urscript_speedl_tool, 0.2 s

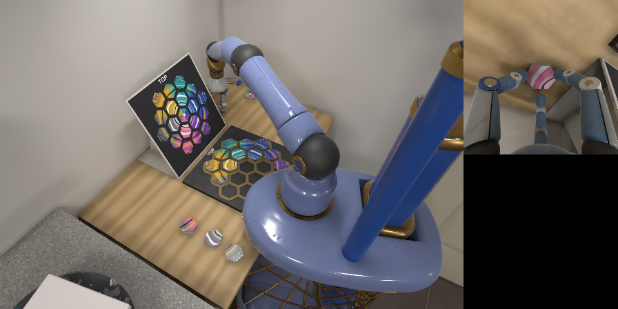R -68 861 1078, -1 100 -1, -52 -1 -85, 49, tips 0 -32 147, 28 16 147, -28 16 146. Base. Camera 892, -1 74 67, 100 1 0

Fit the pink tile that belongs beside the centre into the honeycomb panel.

speedl(in_tool([0.003, -0.002, 0.025, 0.00, 0.00, 0.00]), a=5)
rq_move(168)
set_thumb([0.000, 0.009, 0.000])
set_index([-0.008, -0.005, 0.000])
set_middle([0.005, -0.002, 0.000])
set_base([0.000, 0.000, 0.00])
